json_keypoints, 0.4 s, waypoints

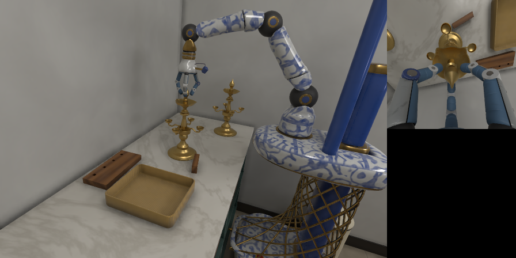R 564 121 322, 1 2 -100, 70 72 2, 40, tips 0 -28 147, 25 14 146, -24 14 147. Base. Camera 203 1038 555, 30 -87 -39, -93 -35 7
{"arm": {"points": [562.9, 118.7, 441.7, 543.0, 99.4, 321.2, 584.8, 142.4, 322.3], "thumb": [0.0, -28.0, 146.7], "index": [24.5, 14.2, 146.2], "middle": [-24.0, 13.5, 146.5]}, "base": [0.0, 0.0, 0.000]}

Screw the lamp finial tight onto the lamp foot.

{"arm": {"points": [562.6, 119.6, 441.6, 567.3, 91.3, 321.2, 559.3, 151.2, 322.0], "thumb": [0.0, -28.7, 145.7], "index": [24.6, 14.3, 146.1], "middle": [-24.2, 14.4, 146.4]}, "base": [0.0, -0.1, 0.000]}
